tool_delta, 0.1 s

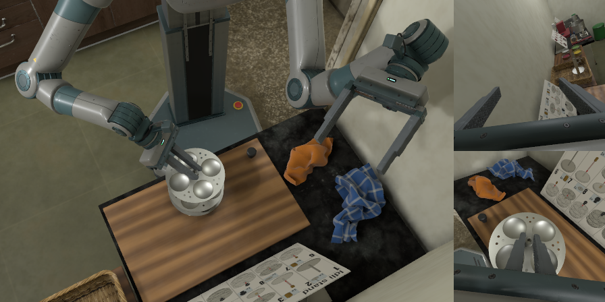R -39 1174 495, 65 73 -23, -33 0 -94, 17. L 267 756 368, -56 29 -77, -67 40 63, 128. Camera 1355, 4 90 43, 100 -4 0

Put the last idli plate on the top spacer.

R497499502500500500483 L500500500500500500500
